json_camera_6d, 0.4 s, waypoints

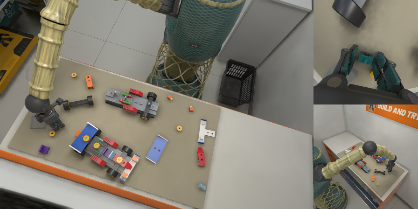R -495 85 1057, -11 40 91, 58 77 -26, 50. Base. Camera 1083, 11 -40 -91
{"arm": {"position": [-0.495, 0.085, 1.057], "rotation": [0.804, -0.502, 0.318, 0.584, 0.768, -0.264], "gripper": 0.050}, "base": [0.000, 0.000, 0.000]}

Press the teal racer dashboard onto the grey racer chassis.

{"arm": {"position": [-0.494, 0.085, 1.057], "rotation": [0.804, -0.502, 0.318, 0.584, 0.767, -0.265], "gripper": 0.010}, "base": [0.000, 0.000, 0.000]}
